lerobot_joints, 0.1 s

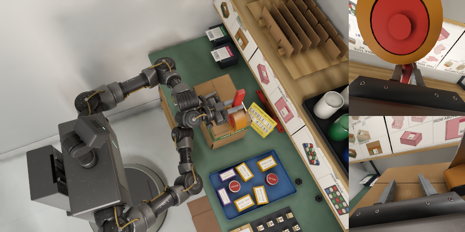R joints 60 -13 -84 75 37 -62 40, 650 206 240, 93 32 -19, 32 -95 0, 60. L joints 81 19 -68 110 -45 -92 115, 672 78 422, 100 4 0, -4 100 -1, 22. Torso joints 686. Base. Camera 285 -373 1535, 9 39 -91, 96 -29 -3
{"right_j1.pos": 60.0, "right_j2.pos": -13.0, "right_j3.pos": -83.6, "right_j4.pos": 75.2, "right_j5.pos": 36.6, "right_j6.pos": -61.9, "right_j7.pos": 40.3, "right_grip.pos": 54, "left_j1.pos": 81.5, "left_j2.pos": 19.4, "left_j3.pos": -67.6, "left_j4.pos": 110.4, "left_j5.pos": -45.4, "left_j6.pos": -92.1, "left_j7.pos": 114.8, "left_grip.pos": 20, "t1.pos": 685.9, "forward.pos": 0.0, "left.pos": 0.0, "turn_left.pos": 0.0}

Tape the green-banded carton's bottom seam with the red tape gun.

{"right_j1.pos": 58.9, "right_j2.pos": -13.1, "right_j3.pos": -81.8, "right_j4.pos": 74.2, "right_j5.pos": 34.0, "right_j6.pos": -61.9, "right_j7.pos": 40.7, "right_grip.pos": 54, "left_j1.pos": 82.1, "left_j2.pos": 18.2, "left_j3.pos": -68.1, "left_j4.pos": 108.9, "left_j5.pos": -45.7, "left_j6.pos": -91.9, "left_j7.pos": 114.3, "left_grip.pos": 0, "t1.pos": 684.9, "forward.pos": 0.0, "left.pos": 0.0, "turn_left.pos": 0.0}
